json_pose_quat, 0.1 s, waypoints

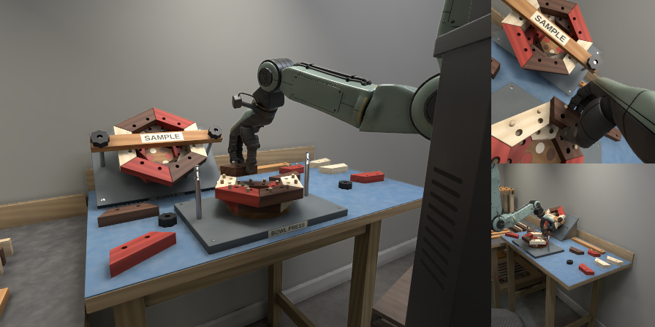R 377 381 111, 0 0 -100, 79 62 0, 38, tips 19 27 149, 31 84 150, 9 85 150, -13 51 67. Base. Camera -355 251 281, 96 17 -22, 17 -99 -1
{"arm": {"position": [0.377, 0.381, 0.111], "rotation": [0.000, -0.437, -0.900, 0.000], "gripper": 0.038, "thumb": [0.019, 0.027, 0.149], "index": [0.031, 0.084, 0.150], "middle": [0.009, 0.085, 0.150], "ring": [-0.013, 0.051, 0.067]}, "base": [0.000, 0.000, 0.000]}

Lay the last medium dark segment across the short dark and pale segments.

{"arm": {"position": [0.376, 0.380, 0.103], "rotation": [0.002, -0.439, -0.899, 0.003], "gripper": 0.024, "thumb": [0.024, 0.069, 0.134], "index": [0.028, 0.062, 0.143], "middle": [0.007, 0.064, 0.142], "ring": [-0.013, 0.050, 0.068]}}
